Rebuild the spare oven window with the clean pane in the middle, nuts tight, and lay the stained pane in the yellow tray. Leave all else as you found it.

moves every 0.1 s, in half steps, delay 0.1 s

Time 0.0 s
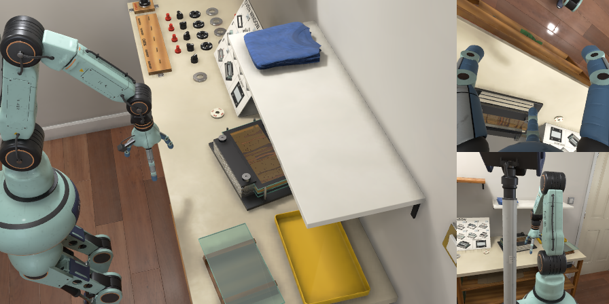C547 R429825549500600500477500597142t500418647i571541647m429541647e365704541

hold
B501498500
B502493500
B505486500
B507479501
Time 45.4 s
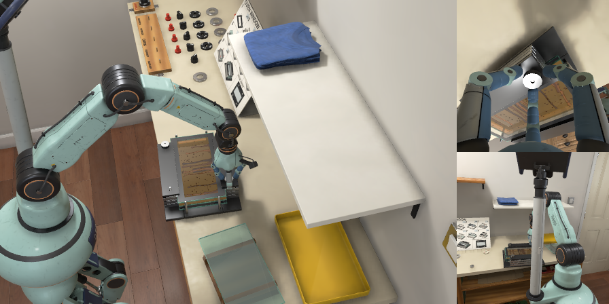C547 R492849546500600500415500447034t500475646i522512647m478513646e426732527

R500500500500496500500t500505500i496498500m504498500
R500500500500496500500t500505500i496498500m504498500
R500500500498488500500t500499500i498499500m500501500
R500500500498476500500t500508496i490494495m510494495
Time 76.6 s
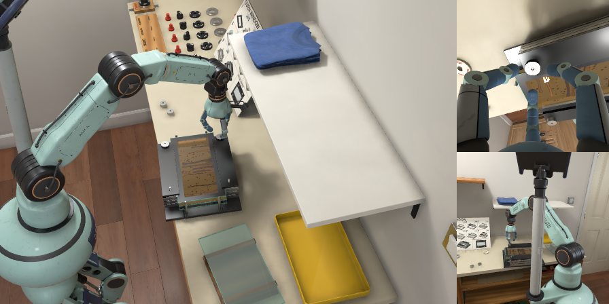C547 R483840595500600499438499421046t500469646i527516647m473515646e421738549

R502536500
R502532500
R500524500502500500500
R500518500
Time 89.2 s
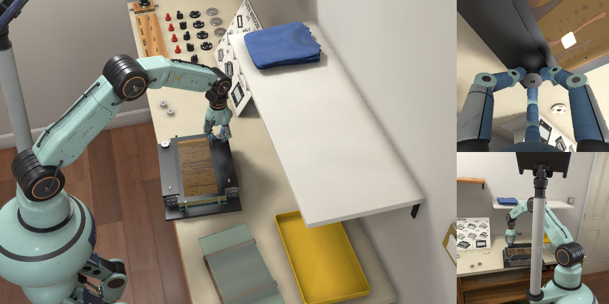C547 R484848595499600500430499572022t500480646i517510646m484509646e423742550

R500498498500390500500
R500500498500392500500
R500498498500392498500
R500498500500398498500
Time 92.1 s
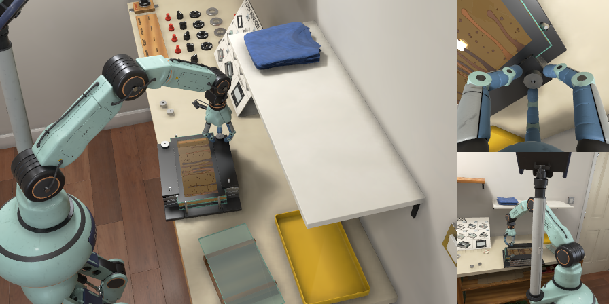C547 R483848595500600500591500541037t500474646i523513647m477513647e423742550

R500500500500610500500
R500500500500610500500
R500500500500608500500
R500500500500610500500
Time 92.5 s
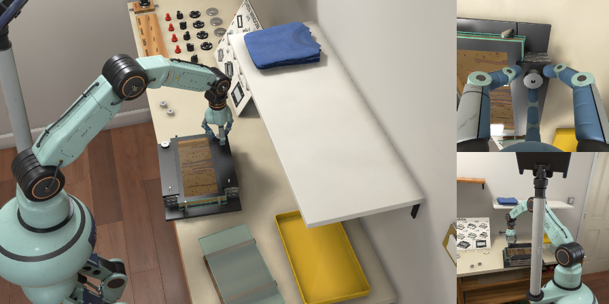C547 R484848595500600500592500461037t500474646i523513647m477513647e423742550

R500500500502608500500
R500500500502608500500
R500500500500608502500
R500500500500610502500
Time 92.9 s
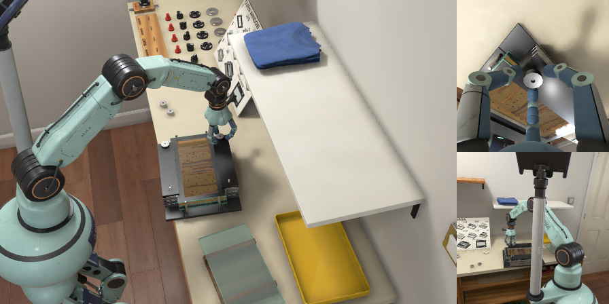C547 R483848595500600500533500406037t500474646i523513647m477513647e423742550

R500500500500608500500
R500500500500610500500
R500500500500602500500
R500500500500562500500
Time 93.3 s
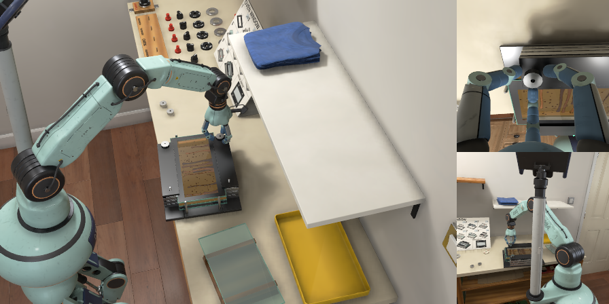C547 R483848595500600500454500411037t500474646i523513647m477513647e423742550

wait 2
R500500500500500500500
hold
Rt500504500i496498500m504497500
hold
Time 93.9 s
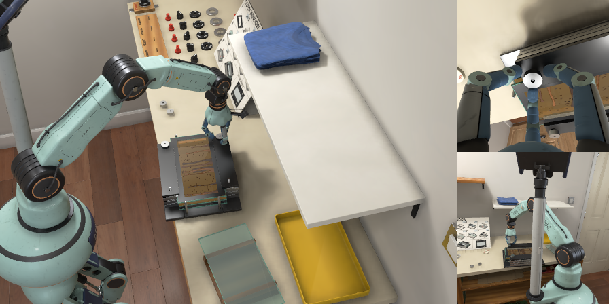C547 R483848595500600500438500421037t500474646i523513647m477513647e423742550

R500500500500498500500t500504500i496498500m505497500
Rt500504500i495498500m505497500
R500500500500490500500t500504500i496498500m505497500
R500500500500452500500t500499500i499500499m501499499
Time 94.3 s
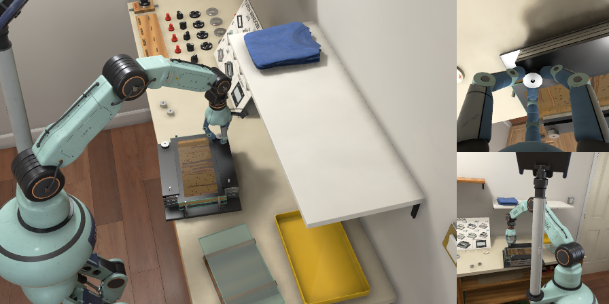C547 R483848595500600500440500420026t500479646i518511647m482510647e423742550

R500500500500412500500t500505498i492495496m509496496
R500500500500394498500t500512495i485490492m516492491
R500498500500390498500t500516492i480487488m521490488
R500498500500390500500
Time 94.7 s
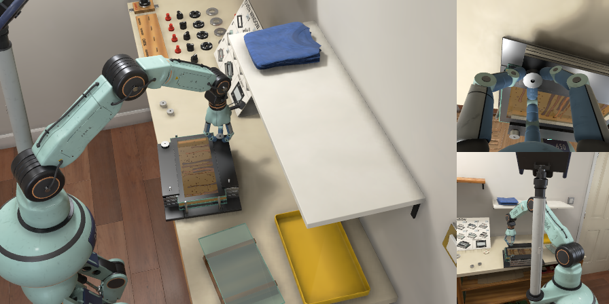C547 R483848595500600500500500400023t500480646i517510646m483509646e423742550

R500498500500392500500
R500498500500392500500
R500498500500390500500t500514494
R500498500500390500500
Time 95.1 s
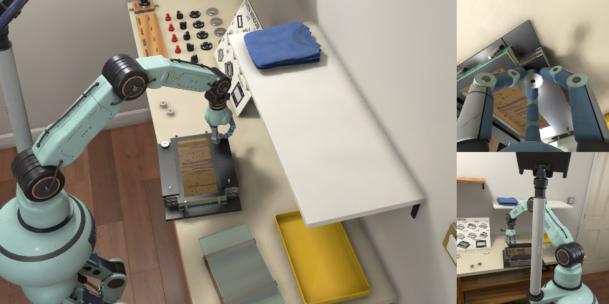C547 R484848595500600500573500432023t500481645i517510646m484509646e423742550

R500498502500390500500
R500498502500390500500
R498498500500390500500
R498498500500392500500t500514493i482487489
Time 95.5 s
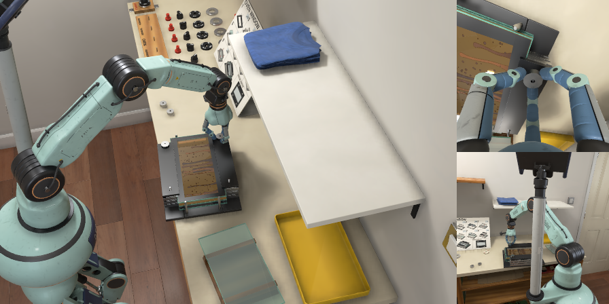C547 R484848595500600500600500498023t500480646i516510646m484509646e423742550

R498498500500390500500
R498498500500390498500
R498498500500392498500
R498498500500390500500
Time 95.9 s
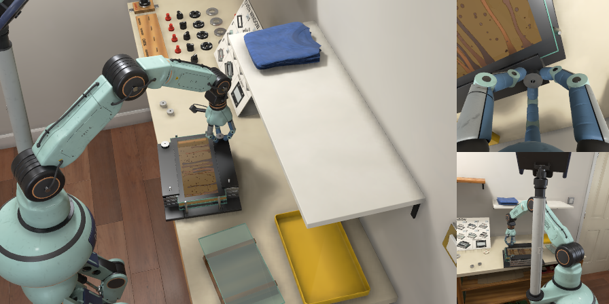C547 R484848595500600500561499579023t500481646i517510646m484509646e423742550

R498498500498392500500
R498498500498392500500
R498498500500392500500
R498498500500390500500
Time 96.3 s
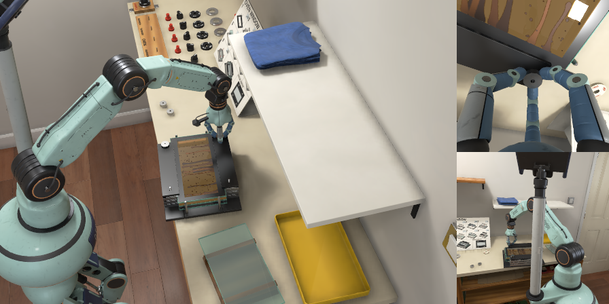C547 R484848595500600500484500599023t500480646i517510646m484509646e423742550

R498498499500392500500
R498498499500392500500
R500498498500390500500
R500498498500390498500
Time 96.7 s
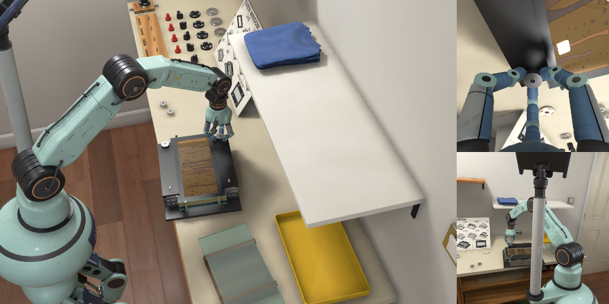C547 R484848595500600500423499564023t500480646i517510646m484509646e423742550

R500498498500390498500
R500498500500392500500
R500498500500400500500i482487489m521491488
R500498498500438500500
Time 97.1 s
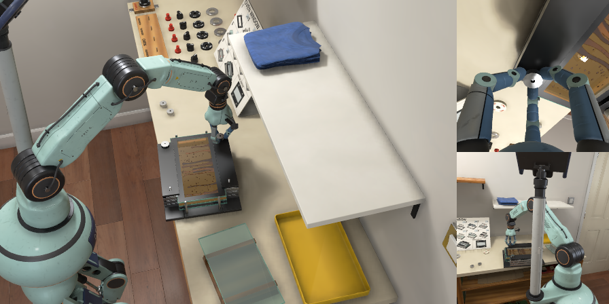C547 R484848595499600500403499477023t500480646i517510646m484509646e423742550

R500498500500478500500
hold
hold
hold
hold
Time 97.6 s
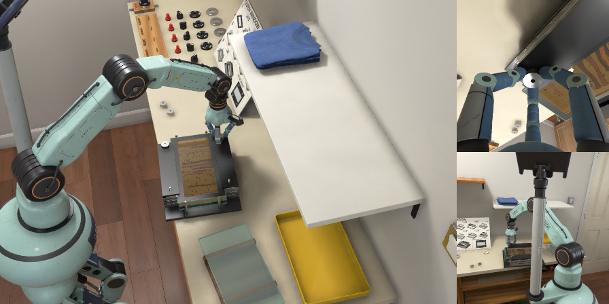C547 R483848595499600500409500459022t500480646i517509646m484510646e423742550

hold
Rm519490489
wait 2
R501498498500502500500t500507497i490493495m510495495
R501498498500510500500t500499500i499500500m501500500
R502498500500546500500t500498500i502501500m498501500
R500498500500584500500t500496500i503502500m497502500
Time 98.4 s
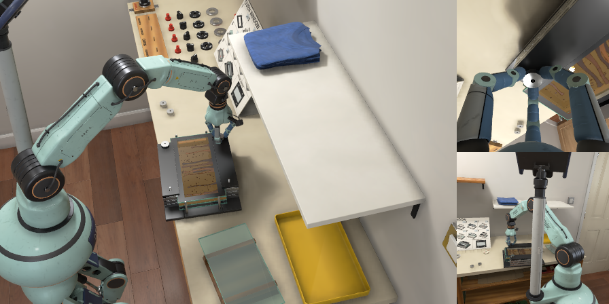C547 R484848595500600500406500467025t500479646i518510647m483511647e423742550

R500500500500600500500t500496500i503502500m497501500
R500500500500606500500m498500500
R500500500500608500500t500499500i502502500m497501500
R500500500500604500500t500499500m497501500
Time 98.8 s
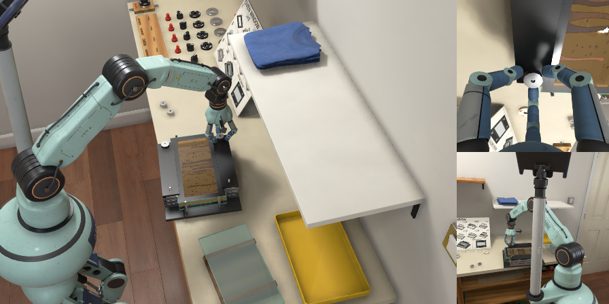C547 R484848595500600500405500532032t500475646i521511647m480512647e423742550

R500500500500606500500
R500500500500606502500i501501500
R498500500500604502500t500499501
R500500500500606500500
